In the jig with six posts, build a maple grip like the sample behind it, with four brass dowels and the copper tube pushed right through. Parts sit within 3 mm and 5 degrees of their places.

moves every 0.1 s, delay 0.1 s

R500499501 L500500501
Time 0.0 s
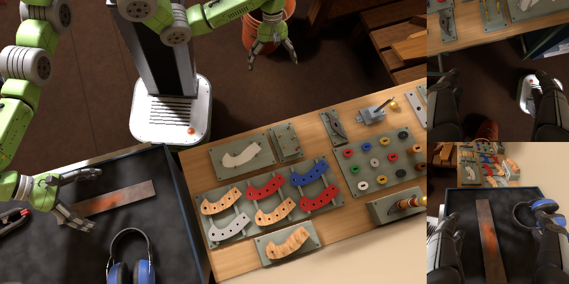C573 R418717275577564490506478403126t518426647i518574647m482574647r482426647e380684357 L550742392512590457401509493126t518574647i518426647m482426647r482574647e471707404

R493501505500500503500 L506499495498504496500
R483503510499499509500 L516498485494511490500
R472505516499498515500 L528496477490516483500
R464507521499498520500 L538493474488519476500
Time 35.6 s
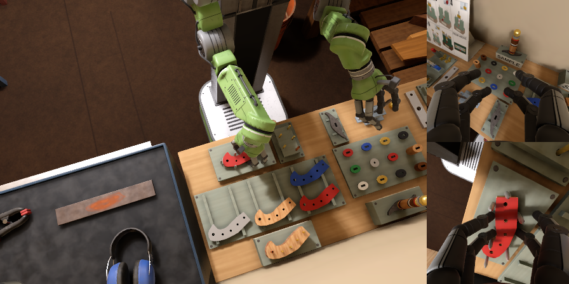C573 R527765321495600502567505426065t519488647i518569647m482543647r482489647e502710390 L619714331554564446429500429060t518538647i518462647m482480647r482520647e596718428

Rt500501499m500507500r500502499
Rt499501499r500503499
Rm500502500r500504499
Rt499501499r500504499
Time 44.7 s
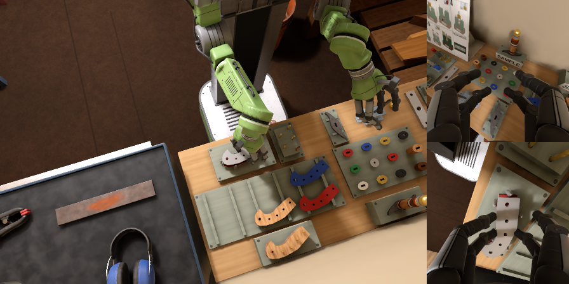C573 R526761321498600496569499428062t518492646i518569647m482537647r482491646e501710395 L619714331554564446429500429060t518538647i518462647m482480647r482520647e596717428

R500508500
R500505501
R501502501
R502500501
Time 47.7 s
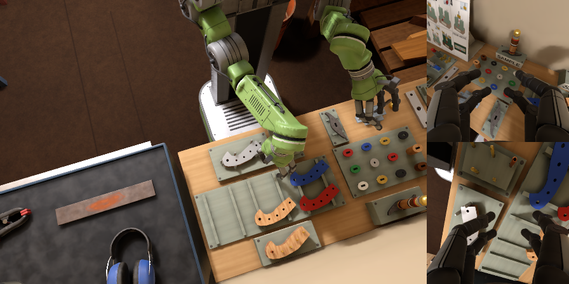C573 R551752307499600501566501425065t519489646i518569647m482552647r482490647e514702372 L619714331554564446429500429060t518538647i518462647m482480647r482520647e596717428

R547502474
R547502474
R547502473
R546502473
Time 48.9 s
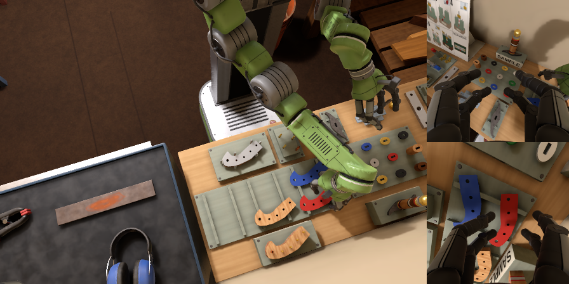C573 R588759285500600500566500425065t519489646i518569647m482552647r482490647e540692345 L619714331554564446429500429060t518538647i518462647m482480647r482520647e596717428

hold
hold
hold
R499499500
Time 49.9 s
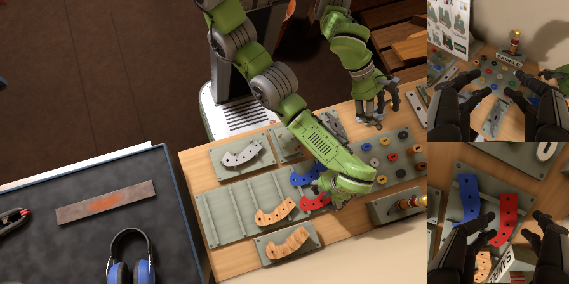C573 R588762285500600500566500425065t519489646i518569647m482552647r482490647e540693345 L619714331554564446429500429060t518538647i518462647m482480647r482520647e596717428

R500516500
R499510501
R499503501
hold
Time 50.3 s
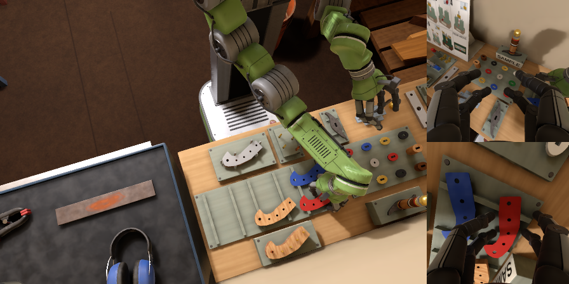C573 R589767285500600500566500425065t519489646i518569647m482552647r482490647e541694345 L619714331554564446429500429060t518538647i518462647m482480647r482520647e596717428

hold
hold
Rm500492500
hold
Rm500492500
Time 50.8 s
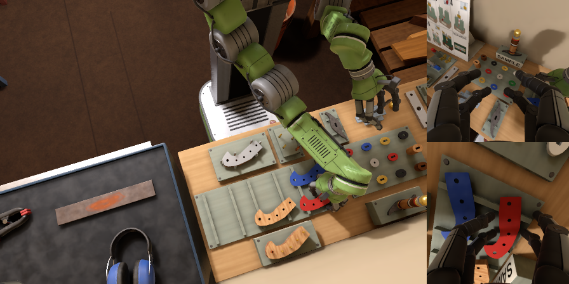C573 R589767285500600500566500425065t519489646i518569647m482547647r482490647e541694345 L619714331554564446429500429060t518538647i518462647m482480647r482520647e596717428

Rm500492500
Rm500493500
hold
hold
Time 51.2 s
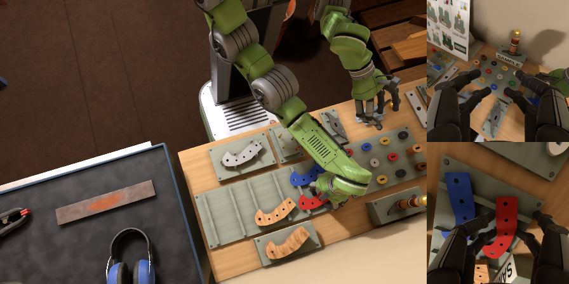C573 R589767285500600500566500425065t519489646i518569647m482539647r482490647e541694345 L619714331554564446429500429060t518538647i518462647m482480647r482520647e596717428

Rm500497500
Rm500496500
Rm500495500
Rm500495500r500501500
Rm500495500r500502500
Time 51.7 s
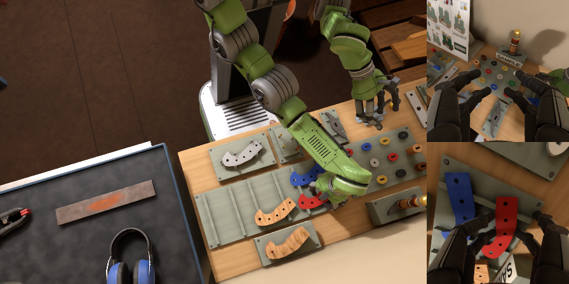C573 R589767285500600500566500425065t519488646i518569647m482537647r482489647e541694345 L619714331554564446429500429060t518538647i518462647m482480647r482520647e596717428

R499497501t499500501r500503499
R499489501t499501501r500505498
R497479502m500497499e498499502 Le500499499
R488471507t499502499m500498499
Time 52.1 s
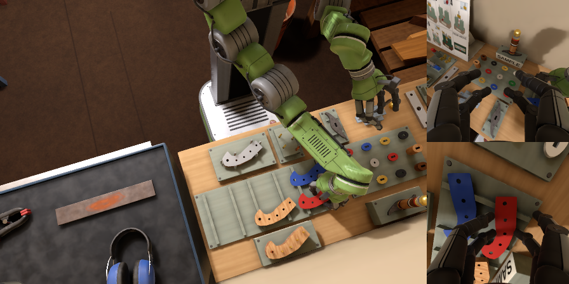C573 R588763285500600500566500425065t518488648i518569647m482537647r482490647e540694345 L619714331554564446429500429060t518538647i518462647m482480647r482520647e596717428

R476469514
R462479522
R451491527
R446499530
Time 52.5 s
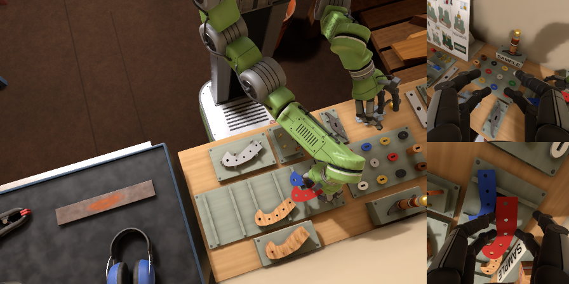C573 R575755293501600499566499425064t517489647i518569647m482539646r482491647e529698356 L619714331554564446429500430060t518538647i518462647m482480647r482520647e596717428

R446500530501499501500
R447501530
R447501530
R447501530
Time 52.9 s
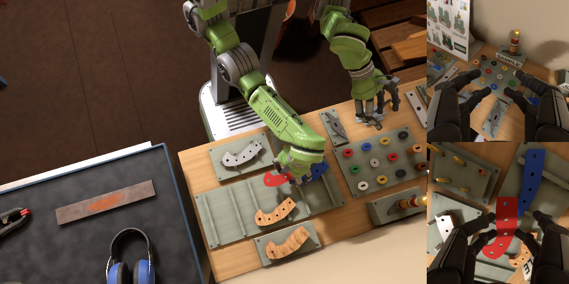C573 R554755305501600499567499426064t517489647i518569647m482539646r482491647e514703371 L619714331554564446429500430060t518538647i518462647m482480647r482520647e596717428

R447500531
R448500530
R451501528
R463506522
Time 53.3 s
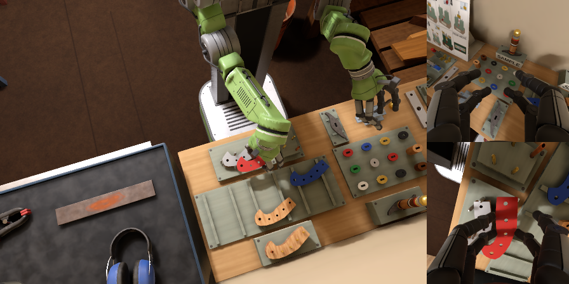C573 R535755315501600499567499426064t517489647i518569647m482539646r482491647e506705384 L619714331554564446429500430060t518538647i518462647m482480647r482520647e596717428

R475510515
R488509508500499501500
R496504503
hold
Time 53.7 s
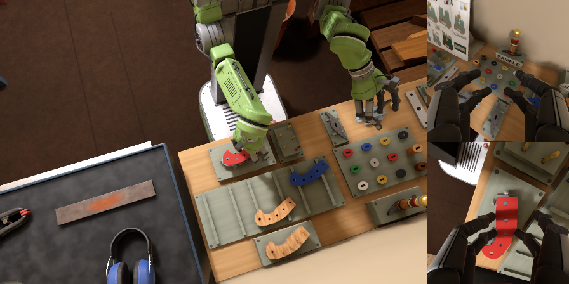C573 R527758321500600499568499426064t517489647i518569647m482539646r482491647e501706393 L619714331554564446429500429060t518538647i518462647m482480647r482520647e596717428

hold
R499501501501501500500
R499503501502501499500
R499508501
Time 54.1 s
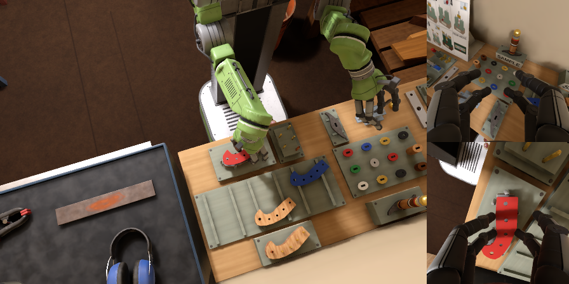C573 R527758321500600500567500426064t517489647i518569647m482539646r482491647e501706393 L619714331554564446429500429060t518538647i518462647m482480647r482520647e596717428

R499512501
R500512501
R500509500
R501505501
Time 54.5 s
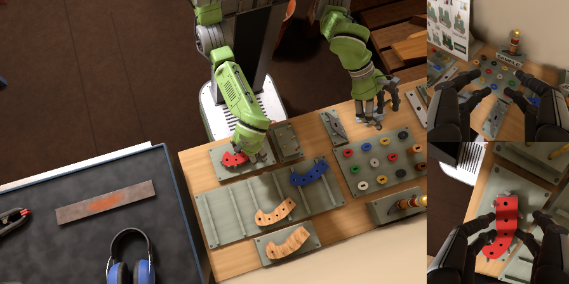C573 R526763321501600501567501426064t517489647i518569647m482538646r482491646e501708392 L619714331554564446429500429060t518538647i518462647m482480647r482520647e596717428

R502501500t501499500m500499501r500499501
R502501501m500500501r500498501
hold
Rm500499500
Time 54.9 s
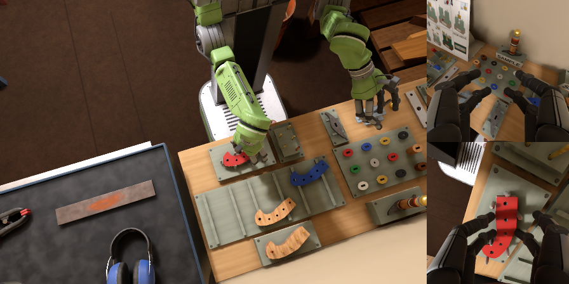C573 R527763321501600501567500426065t518488647i518569647m482539647r482490647e501708392 L619714332554564446429500429060t518538647i518462647m482480647r482520647e596717428

Rr500501500
hold
Rm500508500
hold
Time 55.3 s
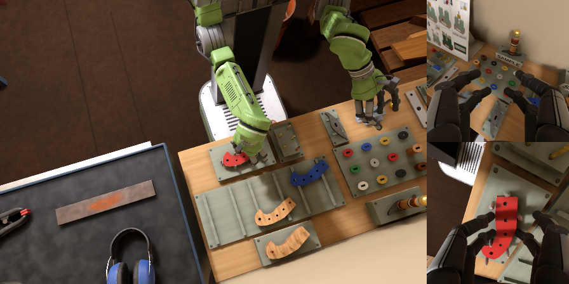C573 R527763321501600501567500426065t518488647i518569647m482540647r482489647e501708392 L619714331554564446429500429060t518538647i518462647m482480647r482520647e596717428

Rm500508500
Rm500508500
hold
hold
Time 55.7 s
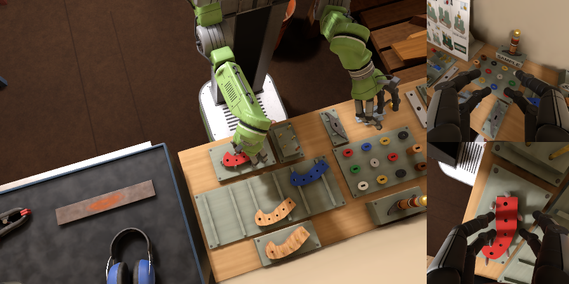C573 R527763321501600501567500426065t518488647i518569647m482550647r482490647e501708392 L619714331554564446429500429060t518538647i518462647m482480647r482520647e596717428

hold
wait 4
R498498502
R497495503
R497487503
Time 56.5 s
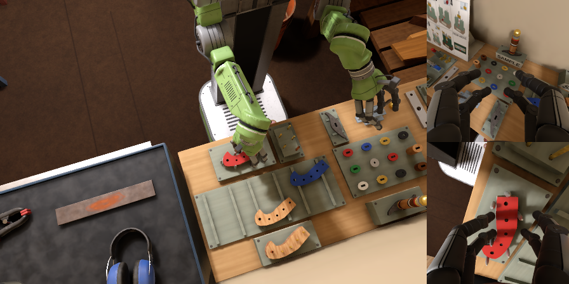C573 R526763321501600501567500426065t518488647i518569647m482552647r482490647e501708393 L619714331554564446429500429060t518538647i518462647m482480647r482520647e596717428

R499478500499501500500
R505472490
R512474478
R519484465500500501500
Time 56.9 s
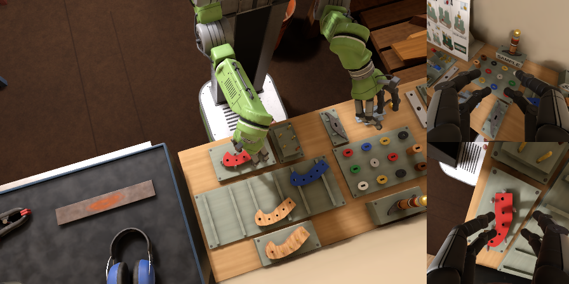C573 R528753317501600500566500425065t518488647i518569647m482552647r482490647e503704388 L619714332554564446429500429060t518538647i518462647m482480647r482520647e596717428

R522495456
R524501452
R525502451
R526501451
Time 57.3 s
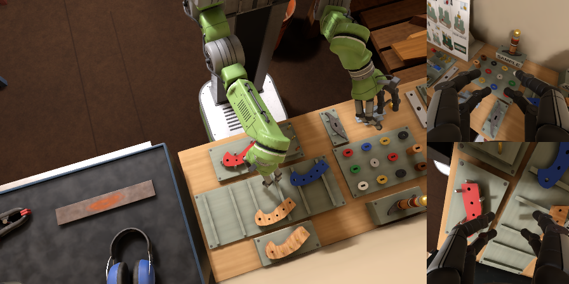C573 R536752301500600501566501425065t518488647i518569647m482552647r482490647e508701374 L619714331554564446429500429060t518538647i518462647m482480647r482520647e596717428

R525501452
R524503454
R522506458
R515511470
